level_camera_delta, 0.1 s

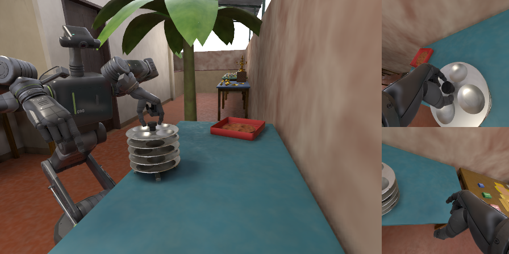R -325 195 507, 13 98 17, 80 0 -61, 56, tips 15 -1 124, 15 95 125, 6 44 74, -10 40 66, -22 39 59. L -153 207 737, 0 100 0, -94 0 -34, 26, tips 15 -18 124, 15 -75 125, 6 -43 74, -10 -40 66, -21 -39 59. Base. Camera 407, -1 30 96, 100 3 0

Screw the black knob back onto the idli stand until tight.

R500500500500500500499t500500500i500499500m500500500r500500500l500500499 L500500500500492500491t500496500i500504500m500500500r500500499l500500500 B500500500
